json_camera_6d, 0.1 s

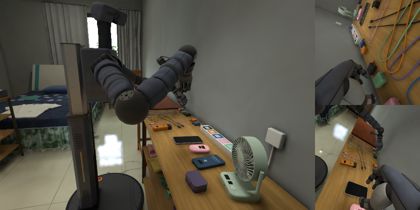R 102 -32 744, -3 96 27, 9 -27 96, 23, tips 15 21 124, 15 73 125, 7 43 74, -10 40 66, -21 39 60. L 224 15 1351, 46 82 35, -22 -27 94, 27, tips 15 -17 125, 15 -75 125, 7 -43 74, -10 -40 66, -22 -39 59. Base. Camera 442, 3 -96 -28
{"right": {"position": [0.102, -0.032, 0.744], "rotation": [-0.996, -0.049, 0.080, 0.090, -0.271, 0.958], "gripper": 0.023, "thumb": [0.015, 0.021, 0.124], "index": [0.015, 0.073, 0.125], "middle": [0.007, 0.043, 0.074], "ring": [-0.010, 0.040, 0.066], "little": [-0.021, 0.039, 0.060]}, "left": {"position": [0.224, 0.015, 1.351], "rotation": [-0.861, 0.506, -0.049, -0.215, -0.275, 0.937], "gripper": 0.027, "thumb": [0.015, -0.017, 0.125], "index": [0.015, -0.075, 0.125], "middle": [0.007, -0.043, 0.074], "ring": [-0.010, -0.040, 0.066], "little": [-0.022, -0.039, 0.059]}, "base": [0.000, 0.000, 0.000]}

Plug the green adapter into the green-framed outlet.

{"right": {"position": [0.102, -0.032, 0.743], "rotation": [-0.996, -0.049, 0.079, 0.090, -0.272, 0.958], "gripper": 0.023, "thumb": [0.015, 0.021, 0.124], "index": [0.015, 0.073, 0.125], "middle": [0.007, 0.043, 0.074], "ring": [-0.010, 0.040, 0.065], "little": [-0.021, 0.039, 0.059]}, "left": {"position": [0.225, 0.028, 1.353], "rotation": [-0.863, 0.504, -0.042, -0.207, -0.275, 0.939], "gripper": 0.027, "thumb": [0.015, -0.018, 0.125], "index": [0.015, -0.075, 0.125], "middle": [0.007, -0.043, 0.074], "ring": [-0.010, -0.040, 0.066], "little": [-0.022, -0.039, 0.059]}, "base": [0.000, 0.000, 0.000]}
